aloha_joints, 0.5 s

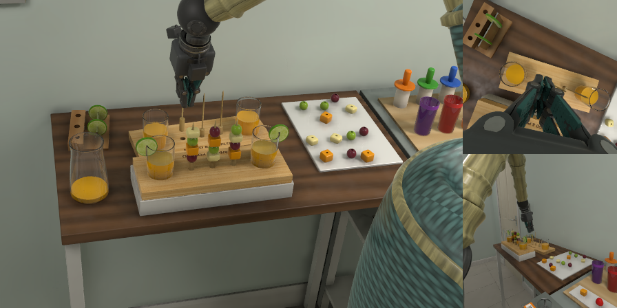R joints 147 -2 28 99 -36 -43 65, 771 26 149, 27 -7 -96, -28 -96 0, 2. Torso joints 539. Base. Camera -300 770 955, 62 -51 -59, -60 -80 7
[2.559, -0.041, 0.493, 1.725, -0.626, -0.747, 1.135, 0.02, 0.539, 0.000, 0.000, 0.000]

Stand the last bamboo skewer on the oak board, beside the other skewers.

[2.558, -0.049, 0.488, 1.733, -0.624, -0.740, 1.142, 0.00, 0.539, 0.000, 0.000, 0.000]
